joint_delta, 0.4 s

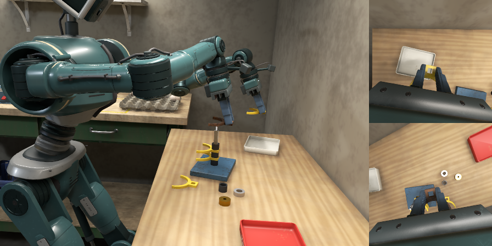R joints 96 14 -82 88 -103 95 77, 515 -5 201, 31 -1 -95, -7 -100 -1, 25. L joints 66 38 -39 79 -126 93 15, 627 303 171, 43 -5 -90, -13 -99 0, 25. Torso joints 391. Base. Camera 539 -948 441, -16 95 -27, 98 17 4

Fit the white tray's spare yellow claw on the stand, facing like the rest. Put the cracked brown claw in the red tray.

R487627509495505465326475 L471493494670502576650476 B500500500
